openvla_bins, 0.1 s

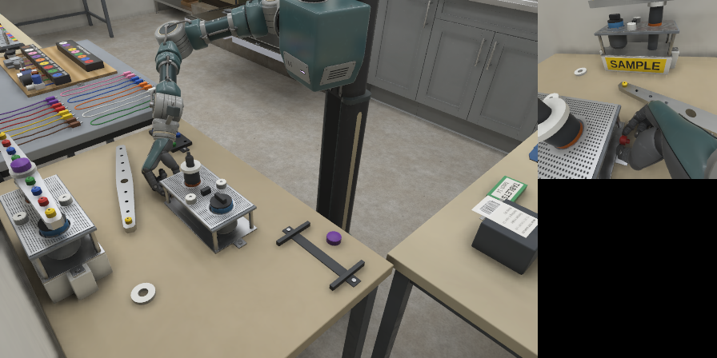R -249 31 1028, 48 86 14, -78 50 -38, 10, tips 15 28 124, 16 62 125, 7 43 74, -10 40 66, -22 39 59. Base. Camera 1458, -1 -80 -60

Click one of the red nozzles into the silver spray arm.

128 128 128 128 128 128 27 128 130 128 129 124 128 128 128 128 128 128 128 128 128 128 128 128 128
